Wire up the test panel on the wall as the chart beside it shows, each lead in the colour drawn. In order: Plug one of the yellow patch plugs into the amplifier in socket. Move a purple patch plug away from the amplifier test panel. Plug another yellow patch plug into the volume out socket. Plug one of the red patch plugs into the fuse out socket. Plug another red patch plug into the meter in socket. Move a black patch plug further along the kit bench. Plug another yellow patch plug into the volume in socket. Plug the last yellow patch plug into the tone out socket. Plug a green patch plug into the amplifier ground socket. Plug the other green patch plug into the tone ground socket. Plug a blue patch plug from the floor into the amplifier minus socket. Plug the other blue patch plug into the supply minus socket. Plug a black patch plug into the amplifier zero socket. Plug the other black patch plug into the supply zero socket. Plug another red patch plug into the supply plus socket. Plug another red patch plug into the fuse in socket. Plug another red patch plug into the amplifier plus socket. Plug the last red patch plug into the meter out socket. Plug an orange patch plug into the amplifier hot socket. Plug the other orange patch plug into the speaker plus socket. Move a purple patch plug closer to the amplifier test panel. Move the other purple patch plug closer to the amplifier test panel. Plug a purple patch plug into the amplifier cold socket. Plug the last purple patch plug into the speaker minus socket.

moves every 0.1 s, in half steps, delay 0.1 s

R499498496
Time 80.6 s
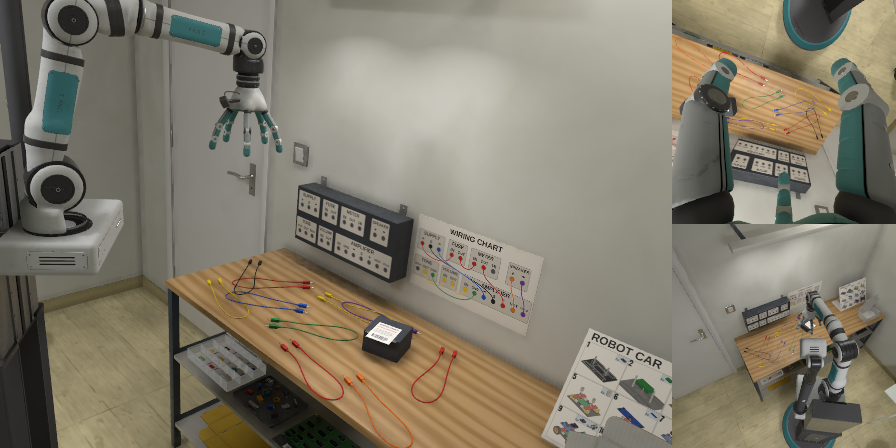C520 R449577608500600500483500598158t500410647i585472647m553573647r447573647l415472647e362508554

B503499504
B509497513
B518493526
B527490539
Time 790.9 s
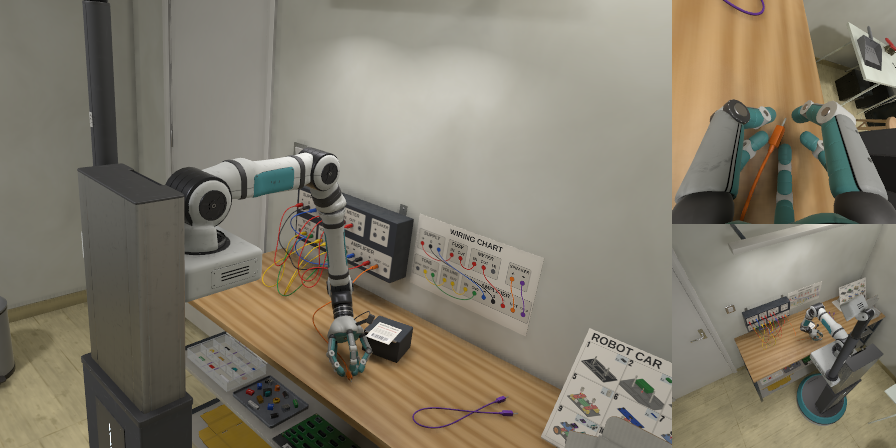C520 R531724574517564425403524499041t500471647i527491646m517524647r486523646l475490645e497588597

Rr497500501l497501501
R500504494500500500500r496501501l496501502
Rr495501501
Rr494501501l495502502
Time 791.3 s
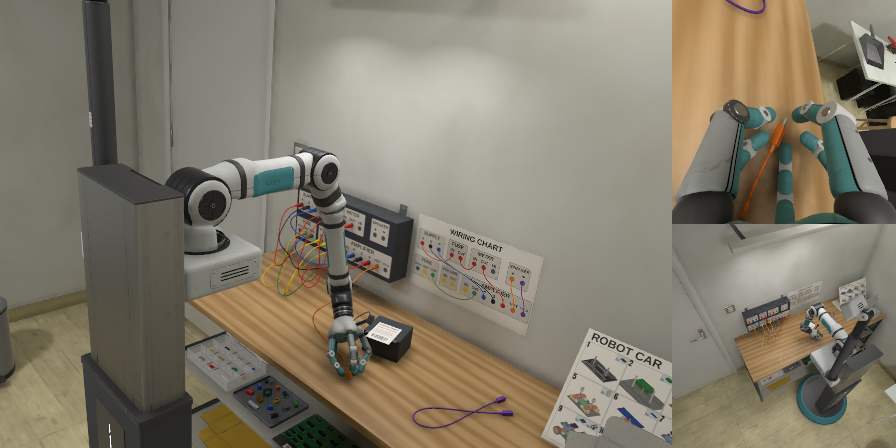C520 R531724574517565426403524499041t500471647i527491646m517524647r486523646l475490646e497587596

Rt500492500i508497500m504506500r504490500l510505500
Rl510506500
Rt500494500r504491500l508505500
Rr500494500l504505500
Rr499494500l502506500
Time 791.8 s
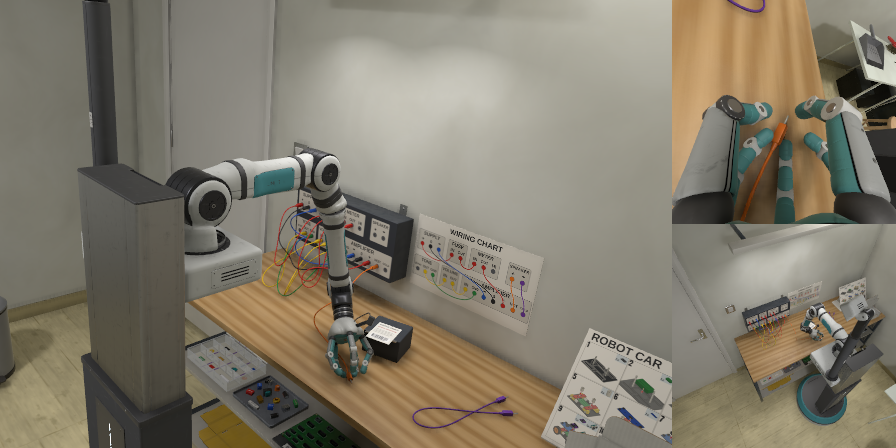C520 R532725574516565426403524499047t500463647i535489646m521529647r490519647l481491648e497588596

Rr499494500l503506500
R499500498r500493500l504506500
hold
hold
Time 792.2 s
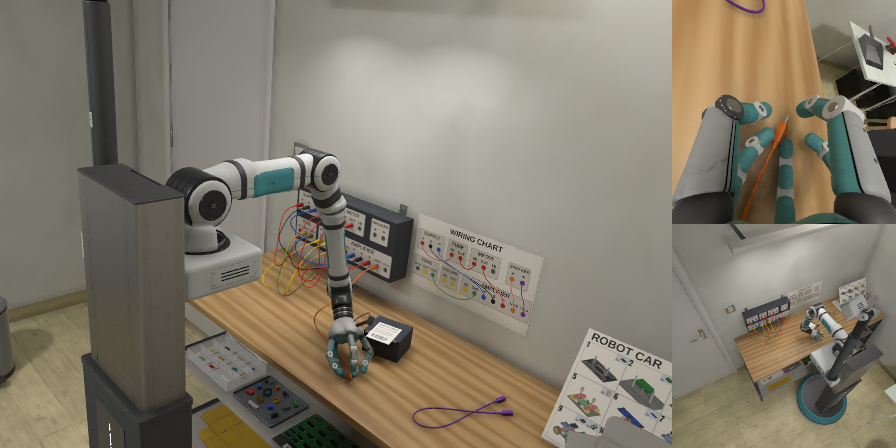C520 R531725574516564425403524499047t500463647i535488646m521529647r490519649l482492649e497588596

hold
Rr509482491l517508490
Rr511479487l521510487
Rr509479487l520512486
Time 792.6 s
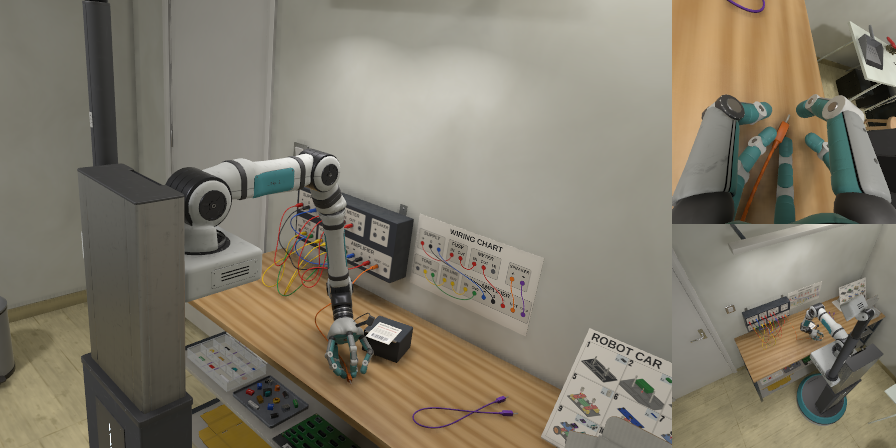C520 R531725574516564425403524499044t500463647i535488646m521529647r493515648l490492646e497588596

Rl516518484
Rl514520483
Rl513519482
Rl507515484
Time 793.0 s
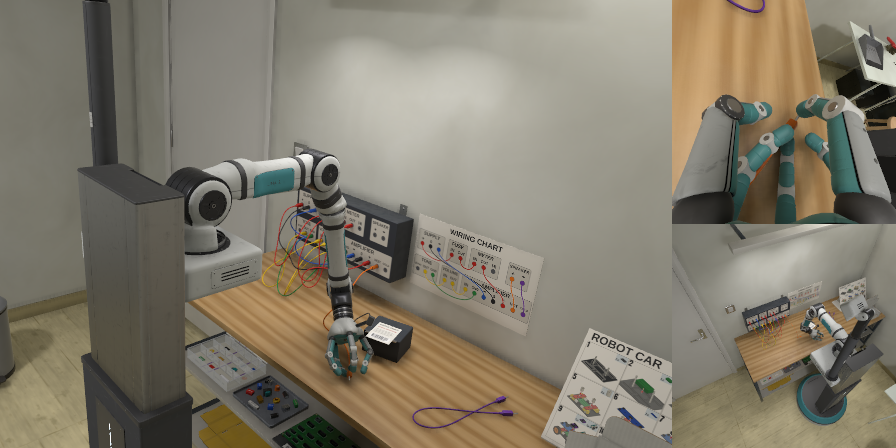C520 R531725574516564425403524499039t500464647i535488646m521529647r494508645l514504626e497588596

hold
Rr505493493l486489516
Rr504492493l486488518
Rr505490491l489491515
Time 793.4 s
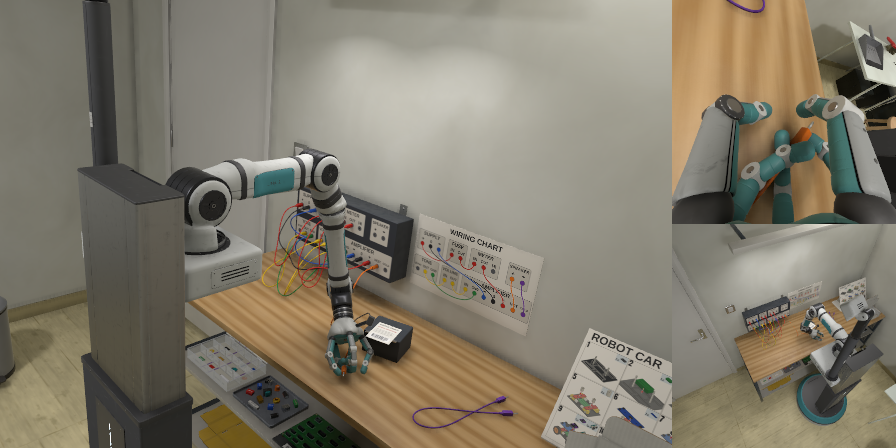C520 R531725574516564425403524499035t500464647i535488646m521530647r498497638l516508622e497588596

hold
Rl495500505
hold
Rr506492491
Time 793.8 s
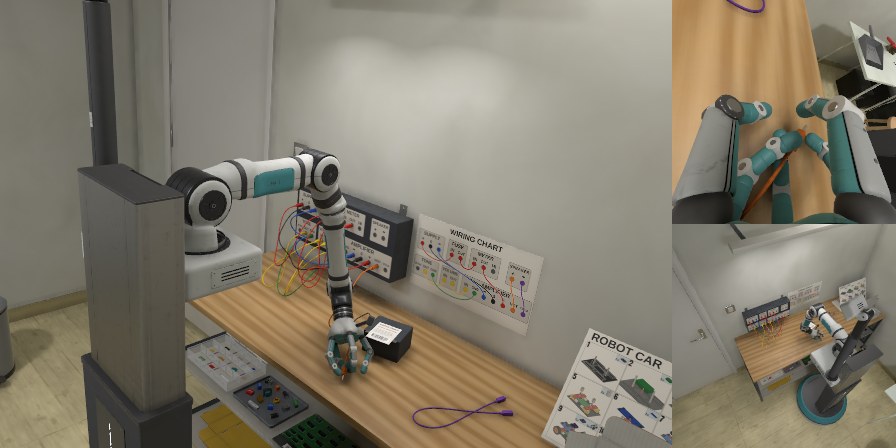C520 R531725574516564425403524499036t500464647i535488646m521530647r497496638l513502626e497588596

R500500500
hold
hold
hold
R499488496
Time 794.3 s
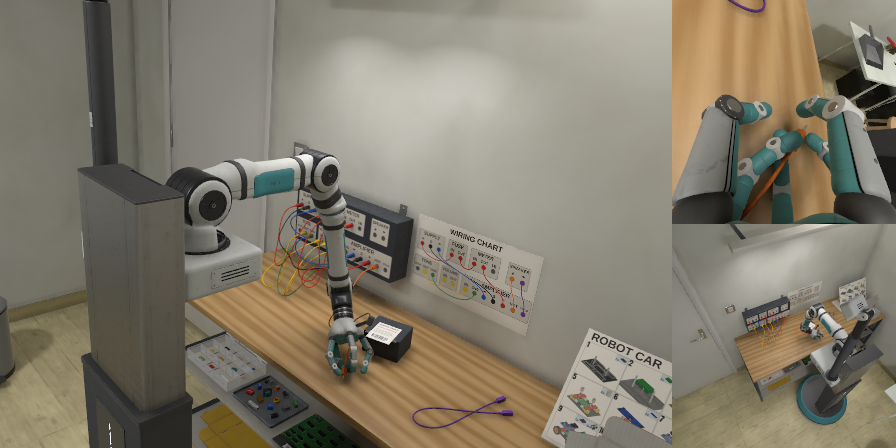C520 R531725574516564425403524499036t500464647i535488646m521530647r498496638l513502626e497589597

R499478496
R499476498
R499478498
R499486498
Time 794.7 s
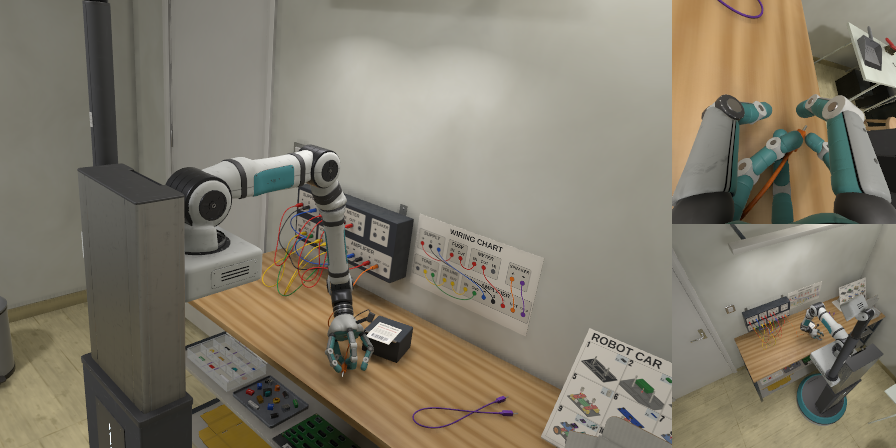C520 R531721574517565425403524499036t500464647i535488646m521530647r498496638l513502626e497584596

hold
hold
Rt500508500i492503500m496493500r497511508l490499510
Rr496513504l480496516
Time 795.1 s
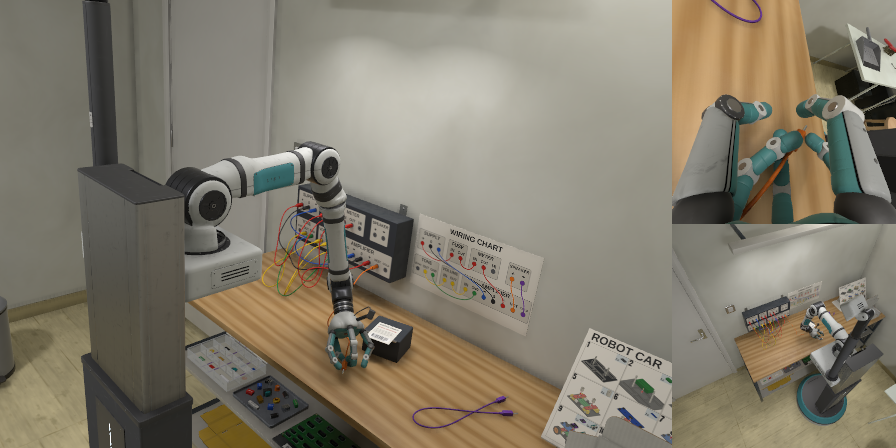C520 R531720574516564425403524499035t500464647i535488646m521530647r498497638l513502626e497584596

Rr496512503l485497510
Rr495510501l486496507
Rm499499500r493512502l486496505
Rm498499500r492513503l485496506
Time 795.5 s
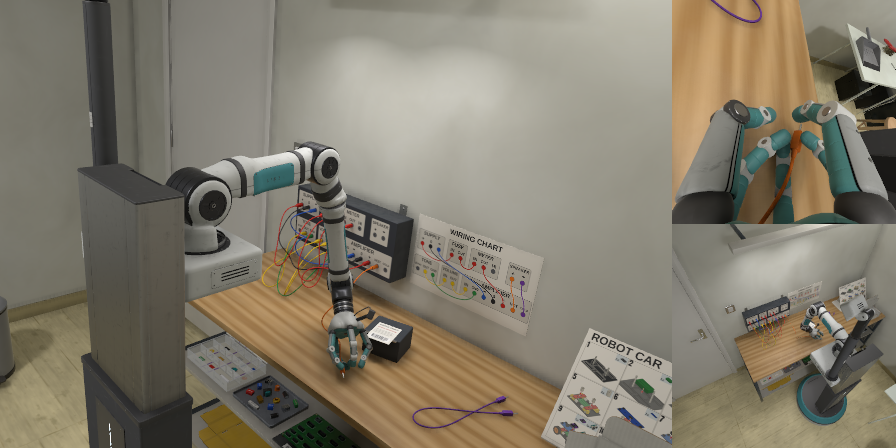C520 R531720574516564425403524499033t500471647i528491646m518523647r490511644l497498638e497584596

Rr493513502l484495506
Rm499500500r493511502l483495505
Rr497505501l485495504
Rr499501501
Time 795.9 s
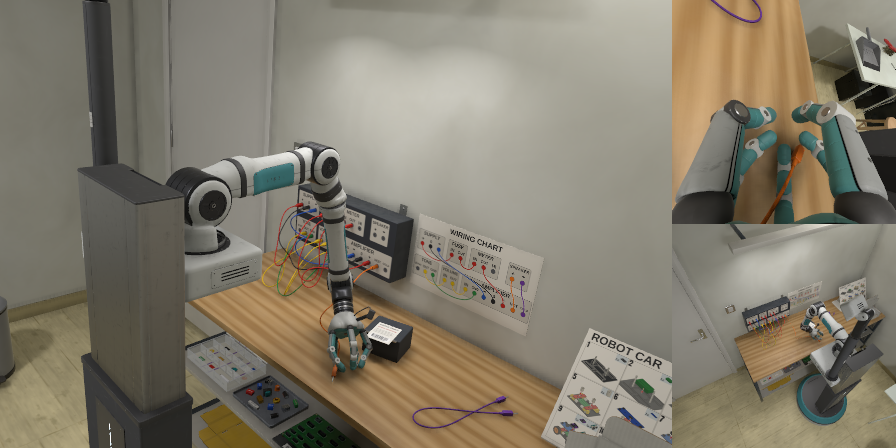C520 R531720574516564425403524499043t500471647i527491646m516523647r482526646l479493645e497584596

Rm501500500r501498500
hold
hold
hold
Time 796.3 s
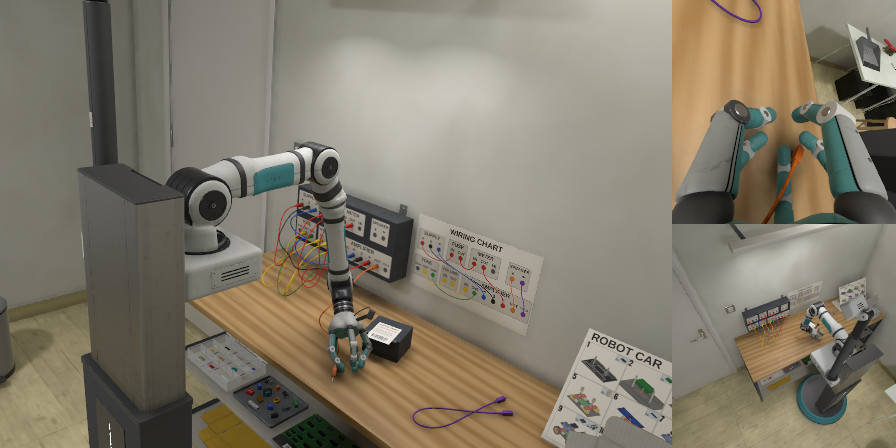C520 R531720574516564425403524499043t500471647i527491646m517523647r482525647l471491646e497584596

hold
R500480500
R500462506
R500456528
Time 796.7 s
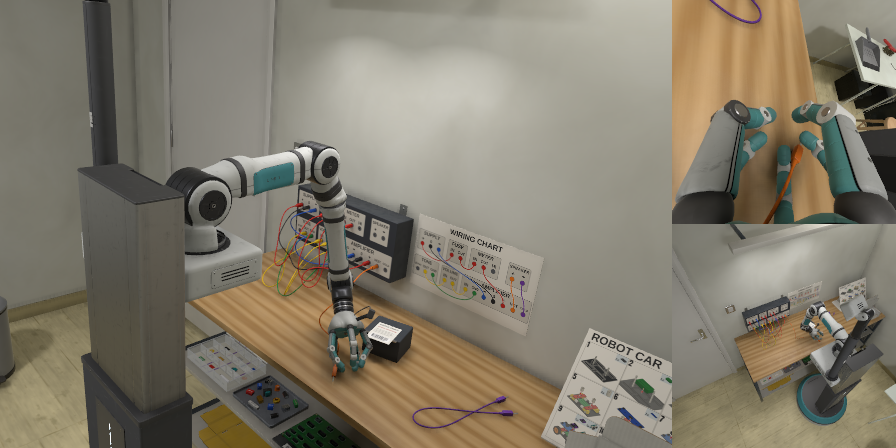C520 R531717574517564425403524499043t500471647i527491646m517523647r482525647l471490646e496580596

R497460548
R497466565
R497476572
R499484560
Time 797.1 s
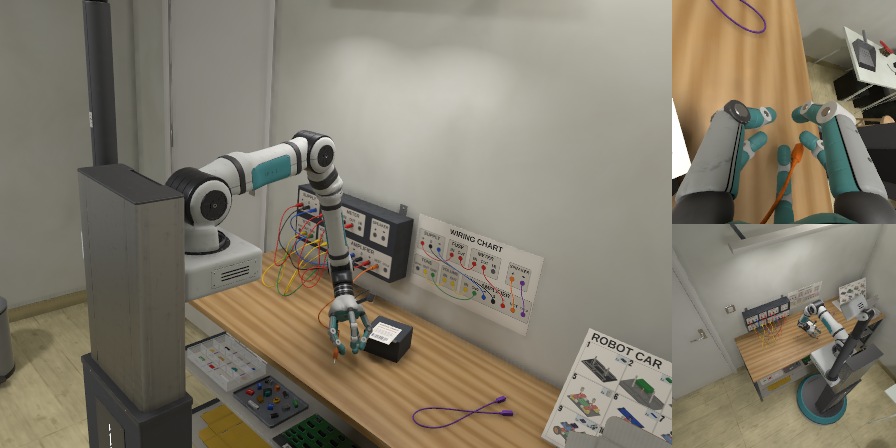C520 R531709587517565425403524499043t500471647i527491646m517523647r482525647l471490646e491577600

R500488539
R500494517
R499498503
R499498498
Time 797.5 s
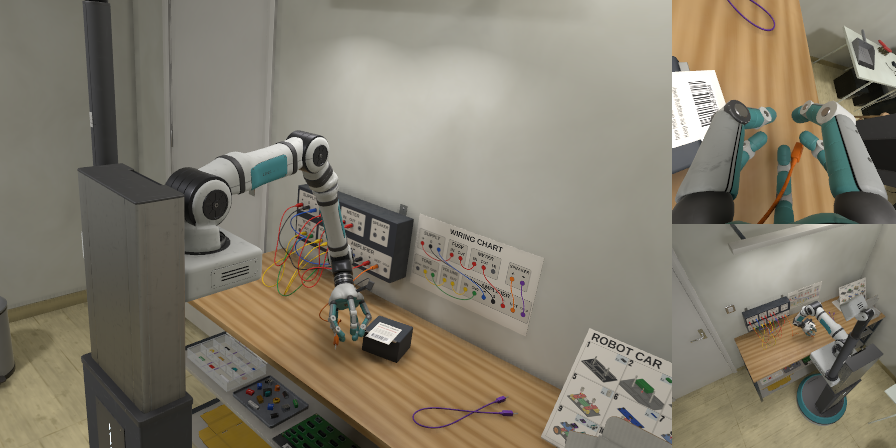C520 R531707594516564425403524499043t500471647i527491646m517523647r482525647l471490646e489578602

hold
hold
hold
R498504494507500502500
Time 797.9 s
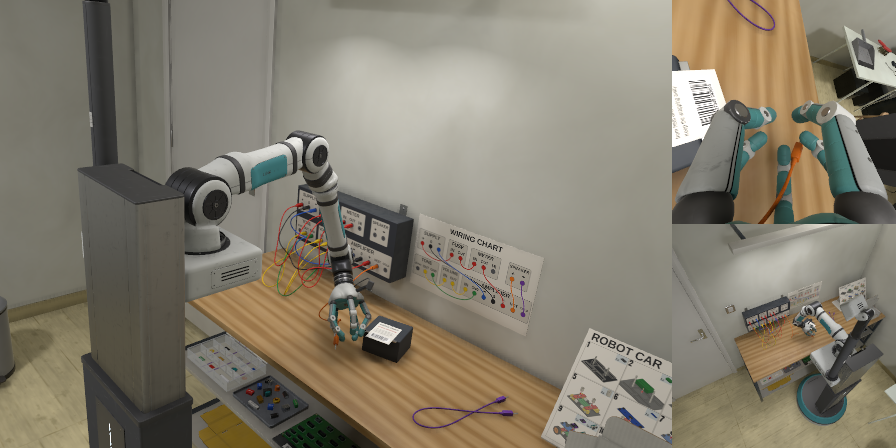C520 R530707594516564425403524499043t500471647i527491646m517523647r482525647l471490646e489578602

R497510493514500503500
R494516489521500505500
R491520488527500505500
R491522488530500506500
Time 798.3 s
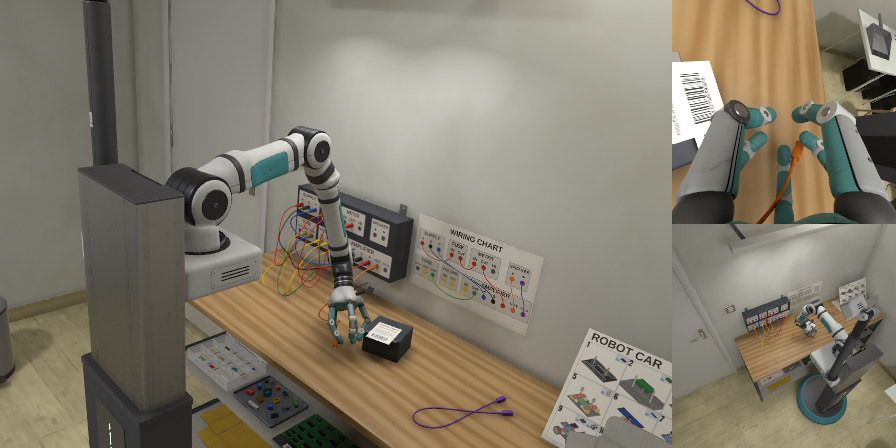C520 R529711593514575436402521502043t500471647i527491646m517523647r482525647l471490646e491573599

R492522486528500506500
R491522488528500506500
R491522488530500506500
R491522488530500506500
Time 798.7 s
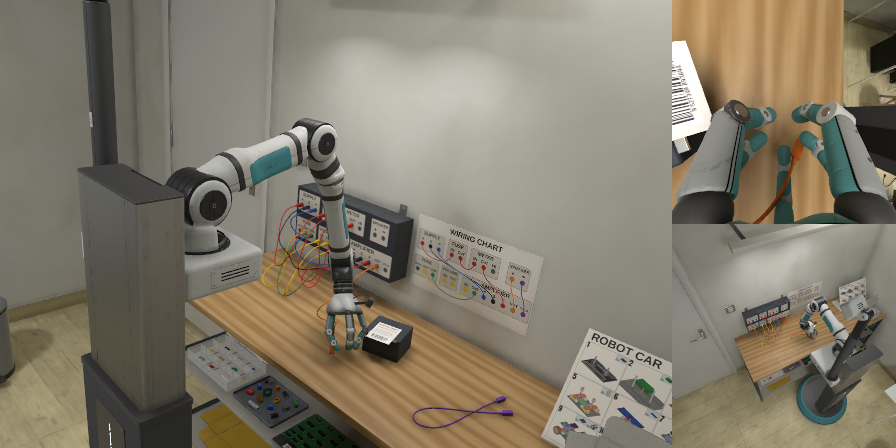C520 R527717591510588454401515506043t500471647i527491646m517523647r482525647l471490646e494567594

R493520488528500506500
R494516489521500505500
R495510493514500503500
R497504497509500501500
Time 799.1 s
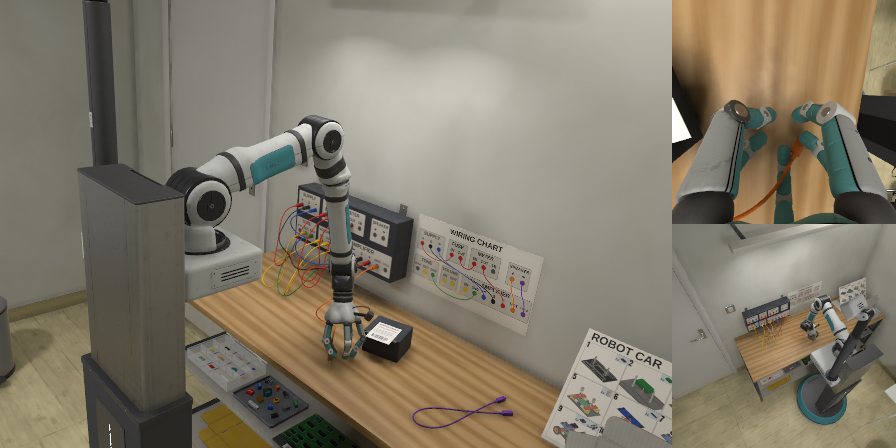C520 R526721590507595469401510508043t500471647i527491646m517523647r482525647l471490646e498565589

hold
hold
hold
hold
Rm507510500r491513500
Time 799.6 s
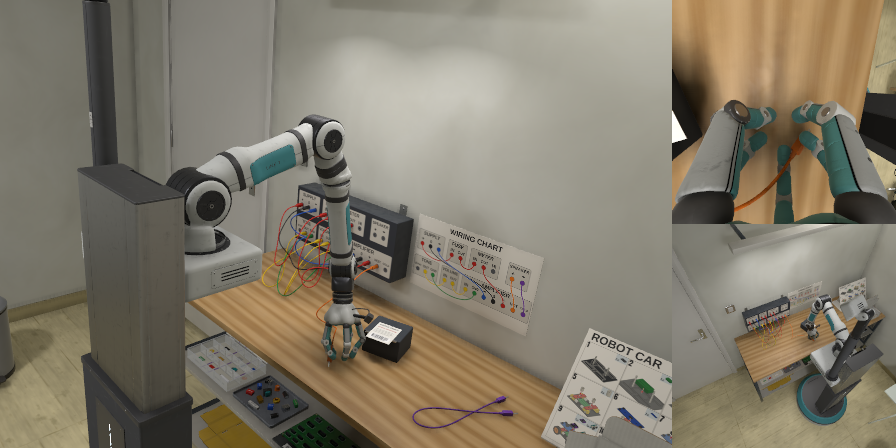C520 R526722590507595470401510508043t500471647i527491646m517523647r482525647l471490646e498565589

hold
Rr490513500
Rr491512500
hold
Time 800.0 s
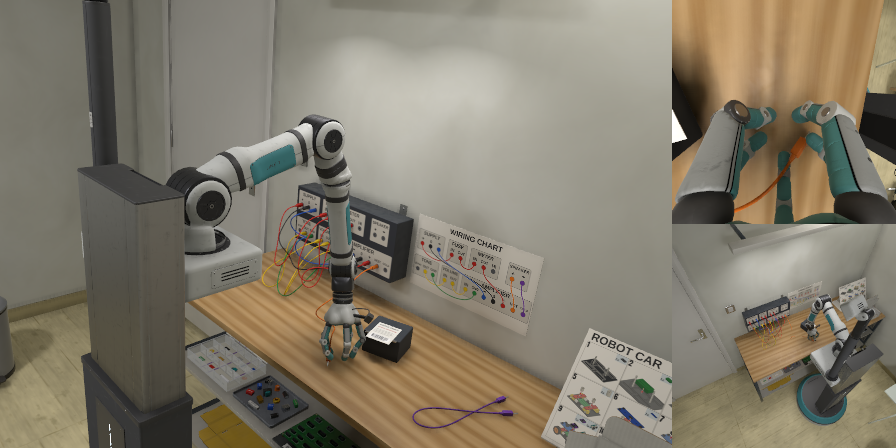C520 R526722590507595470401510508061t500471647i527491646m523532647r473538647l471490646e498565589

hold
hold
hold
hold
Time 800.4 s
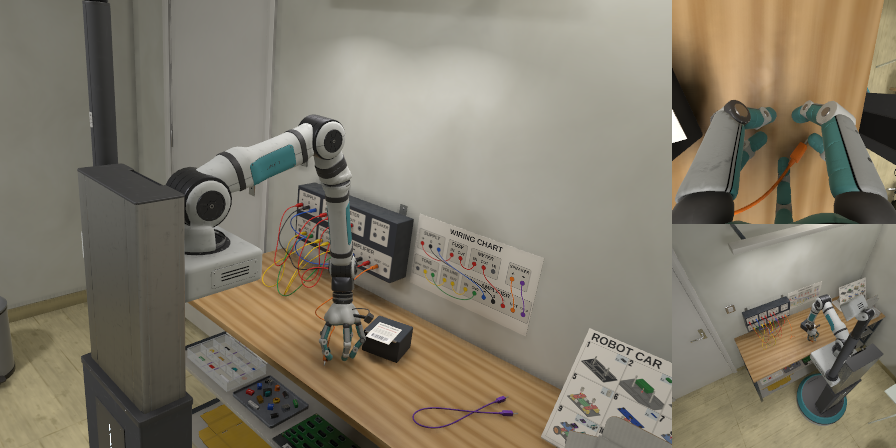C520 R526722590507595470401510508067t500471647i527491646m524533647r468544647l471490646e498565589

hold
R495500498507500502500
R489502498517500504500
R481504496526500505500
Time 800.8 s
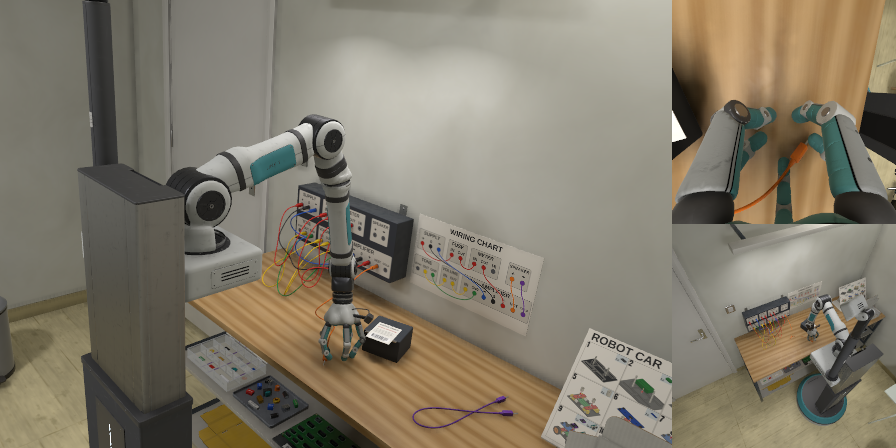C520 R525722590506596474401509509067t500471647i527491646m524533647r467545647l471490646e499563587

R478504498530500506500
R480502499526500507500
R489500498519500504500
R495500498
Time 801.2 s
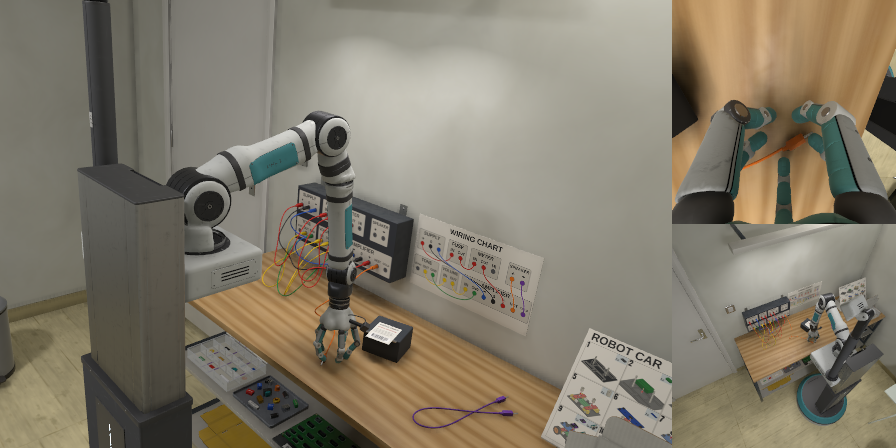C520 R521723591502600493400502510067t500471647i527491646m524533647r467545647l471490646e501561582

R497500499503500501500
hold
hold
hold
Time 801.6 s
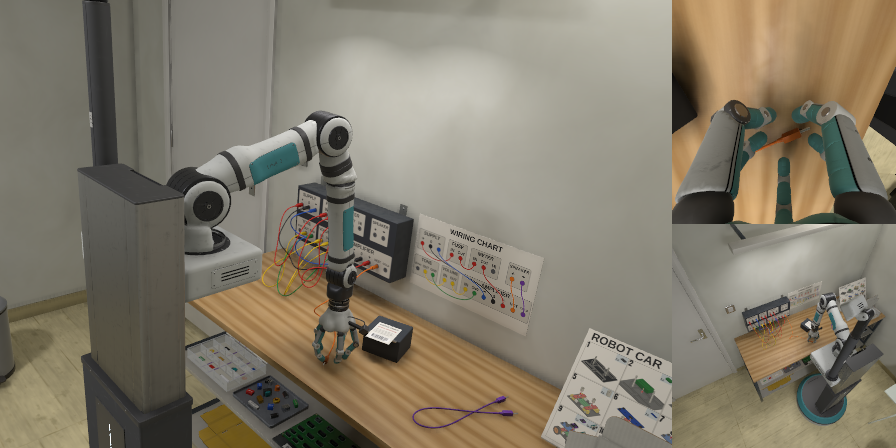C520 R520723591501600495400501510067t500471647i527491646m524533647r467545647l471490646e502561581

Rm505507500r492512500
Rr490514500
Rr491513500
Rr493509500
Rr494508500
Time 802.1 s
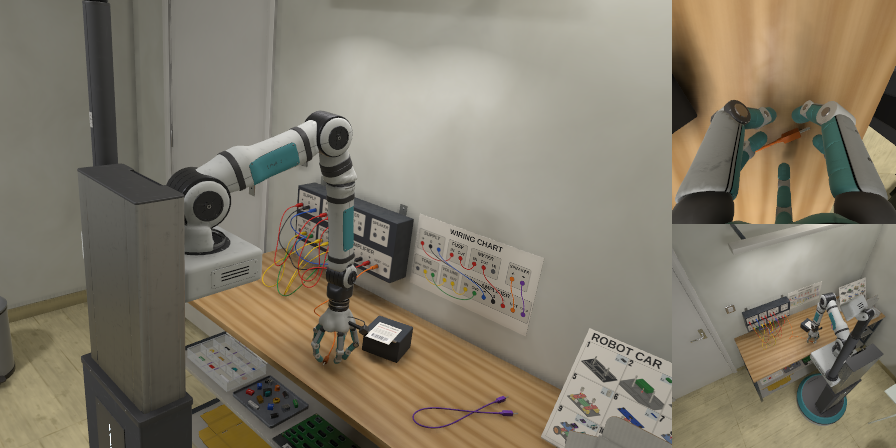C520 R520723591501600495400501510083t500471647i527491646m529539647r458558647l471490646e502561581

Rr495507500
Rr495507500
Rr495507499
Rr495507499
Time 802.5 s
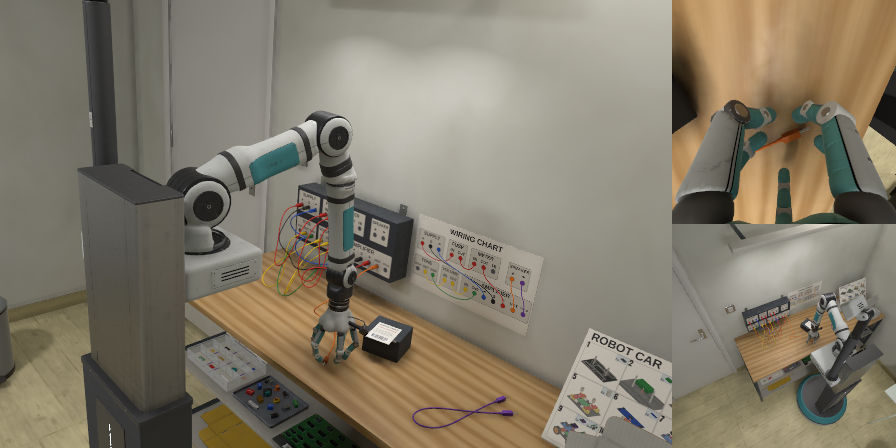C520 R520723591501600495400501510091t500471647i527491646m529540647r451567647l471490646e502561581

Rr495507498
hold
hold
R496494501496504500500
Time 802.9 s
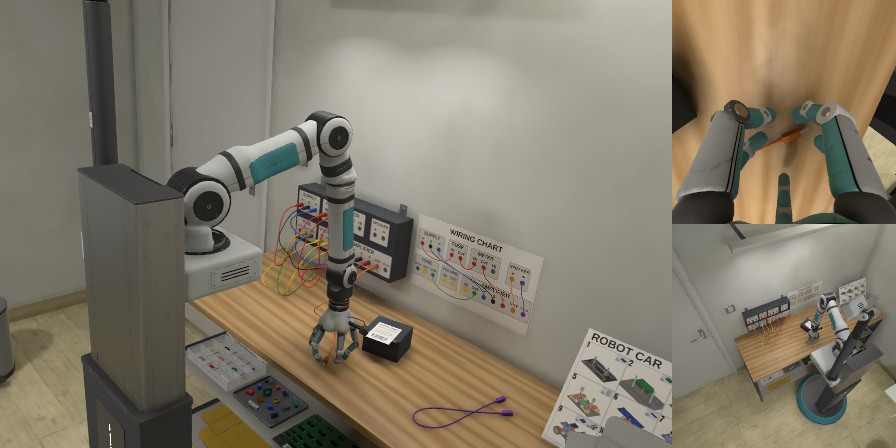C520 R520723591501600495400501510097t500471647i527491646m529540647r446574646l471490646e502561581

R495488504489510500500
R497482508482516498500
R495478508478518498500
R493476509476520498500
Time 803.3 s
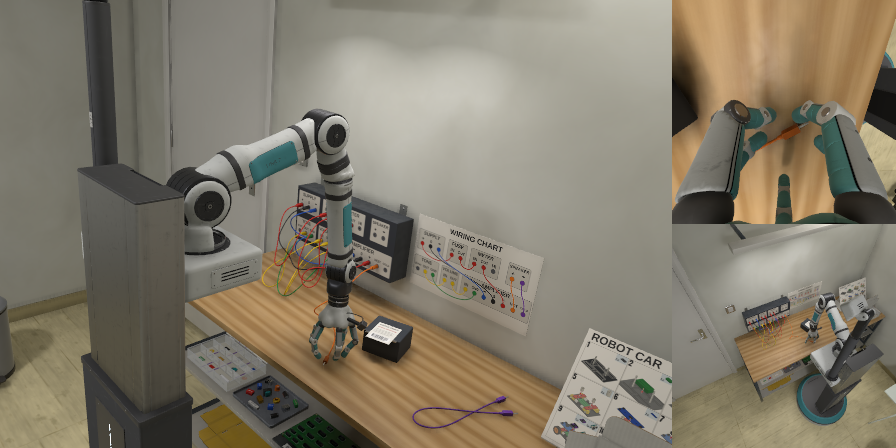C520 R520720592501599485402504518097t500471647i527491646m529540647r446575645l471490646e498560586

R495476510476520498500
R495478510476520498500
R495480508477518500500
R494484507481514501500
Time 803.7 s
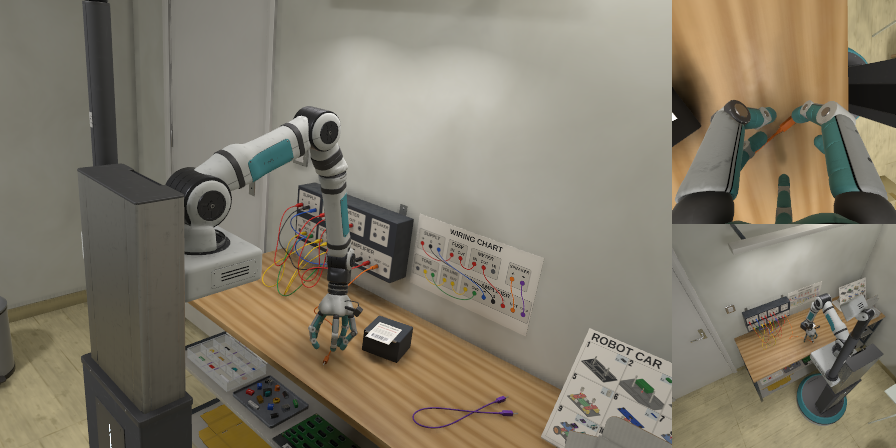C520 R518715594499594467406510532097t500471647i527491646m529540647r446575645l471490646e494561591

R497488503487510501500
hold
hold
R499498498500500500500
